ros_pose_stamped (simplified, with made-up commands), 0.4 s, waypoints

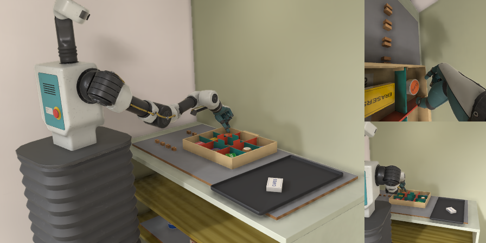R 733 -140 77, 29 -39 -87, 81 59 0, 37, tips 15 11 124, 15 82 126, 7 43 74, -10 41 65, -21 39 59. Base. Camera -748 -1301 689, 68 68 -29, 69 -72 -6
pose: {position: {x: 0.7330, y: -0.1403, z: 0.0773}, orientation: {x: 0.439, y: 0.863, z: -0.115, w: 0.224}}
gripper: {position: 0.0366}
thumb: {thumb_x: 0.0147, thumb_y: 0.0114, thumb_z: 0.1244}
index: {index_x: 0.0147, index_y: 0.0825, index_z: 0.1256}
middle: {middle_x: 0.0066, middle_y: 0.0435, middle_z: 0.0739}
ring: {ring_x: -0.0098, ring_y: 0.0413, ring_z: 0.0647}
little: {little_x: -0.0212, little_y: 0.0391, little_z: 0.0595}
base: {forward: 0.0000, left: 0.0000, turn_left: 0.000}

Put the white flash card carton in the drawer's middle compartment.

pose: {position: {x: 0.6945, y: -0.1964, z: 0.1163}, orientation: {x: 0.530, y: 0.810, z: -0.137, w: 0.211}}
thumb: {thumb_x: 0.0148, thumb_y: 0.0110, thumb_z: 0.1244}
index: {index_x: 0.0148, index_y: 0.0832, index_z: 0.1256}
middle: {middle_x: 0.0066, middle_y: 0.0436, middle_z: 0.0735}
ring: {ring_x: -0.0098, ring_y: 0.0405, ring_z: 0.0654}
little: {little_x: -0.0209, little_y: 0.0392, little_z: 0.0596}
base: {forward: -0.0001, left: 0.0000, turn_left: 0.000}
